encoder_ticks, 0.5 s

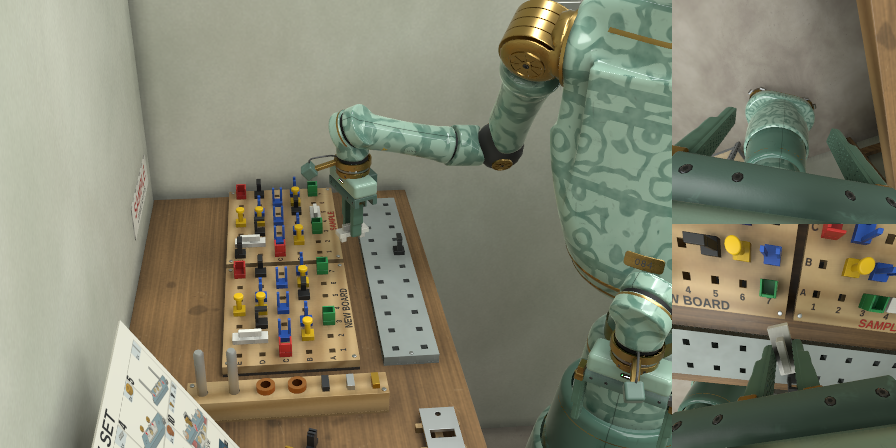R joints -27 13 61 115 85 -135 39, 88 -548 905, 0 0 -100, -54 -84 0, 21. L joints 15 -3 -36 102 66 -149 99, 345 43 899, 0 0 -100, 0 -100 0, 110. Torso joints 439. Base. Camera 1315 165 1774, -73 -45 -52, -52 85 0
1736,2196,2740,3355,3010,507,2487,21,2215,2014,1642,3211,2800,348,3172,110,439,0,0,2048

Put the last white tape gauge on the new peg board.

1830,2303,2549,3316,3005,499,2088,0,2214,2014,1642,3212,2800,348,3172,110,440,0,0,2048
